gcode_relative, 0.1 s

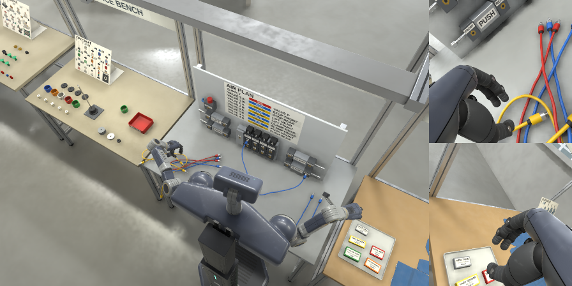R 414 -458 1151, 22 -17 -96, 73 -62 28, 27, tips 15 26 125, 24 68 126, 6 68 125, -10 40 66, -22 39 60. L 337 620 927, 0 -12 -99, -97 23 -3, 27, tips 15 -26 124, 24 -68 125, 6 -68 125, -10 -40 66, -21 -39 59. Base. Camera -402 -265 2748, 43 33 -84, 54 -84 -6

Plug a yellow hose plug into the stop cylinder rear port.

T2 G91 G1 X-2.8 Y-7.5 Z-11.7 A0.0 B0.0 C-0.8 S18.6
